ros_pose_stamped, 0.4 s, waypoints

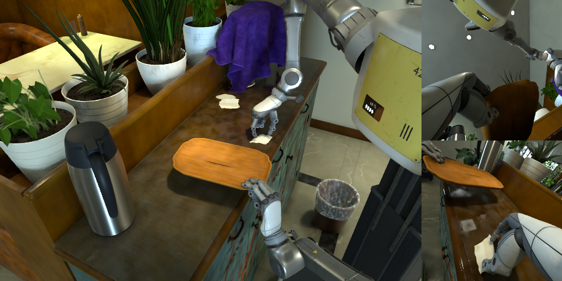R 215 -429 979, 0 11 -99, 100 -8 0, 27, tips 14 21 134, 16 81 136, 7 47 81, -11 43 72. L 390 -144 1028, 35 -93 12, 18 -6 -98, 1, tips 17 -40 133, 26 -59 134, 9 -56 135, -11 -61 131. Camera 681 456 1703, -22 -76 -61, -96 29 -2
right_pose: {position: {x: 0.2148, y: -0.4291, z: 0.9789}, orientation: {x: -0.733, y: -0.677, z: -0.041, w: 0.041}}
right_gripper: {position: 0.0268}
right_thumb: {thumb_x: 0.0137, thumb_y: 0.0210, thumb_z: 0.1339}
right_index: {index_x: 0.0165, index_y: 0.0809, index_z: 0.1357}
right_middle: {middle_x: 0.0067, middle_y: 0.0470, middle_z: 0.0805}
right_ring: {ring_x: -0.0108, ring_y: 0.0434, ring_z: 0.0718}
left_pose: {position: {x: 0.3896, y: -0.1436, z: 1.0277}, orientation: {x: -0.070, y: 0.659, z: -0.725, w: 0.190}}
left_gripper: {position: 0.0012}
left_thumb: {thumb_x: 0.0169, thumb_y: -0.0398, thumb_z: 0.1331}
left_index: {index_x: 0.0257, index_y: -0.0585, index_z: 0.1344}
left_middle: {middle_x: 0.0093, middle_y: -0.0558, middle_z: 0.1345}
left_ring: {ring_x: -0.0111, ring_y: -0.0608, ring_z: 0.1313}

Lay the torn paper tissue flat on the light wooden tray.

right_pose: {position: {x: 0.2179, y: -0.4294, z: 0.9664}, orientation: {x: -0.724, y: -0.688, z: -0.043, w: 0.029}}
right_thumb: {thumb_x: 0.0134, thumb_y: 0.0211, thumb_z: 0.1339}
right_index: {index_x: 0.0165, index_y: 0.0806, index_z: 0.1357}
right_middle: {middle_x: 0.0067, middle_y: 0.0470, middle_z: 0.0810}
right_ring: {ring_x: -0.0110, ring_y: 0.0434, ring_z: 0.0721}
left_pose: {position: {x: 0.3898, y: -0.1433, z: 1.0286}, orientation: {x: -0.070, y: 0.654, z: -0.728, w: 0.191}}
left_gripper: {position: 0.0000}
left_thumb: {thumb_x: 0.0139, thumb_y: -0.0791, thumb_z: 0.1121}
left_index: {index_x: 0.0228, index_y: -0.0449, index_z: 0.1284}
left_middle: {middle_x: 0.0055, middle_y: -0.0428, middle_z: 0.1275}
left_ring: {ring_x: -0.0111, ring_y: -0.0551, ring_z: 0.1275}
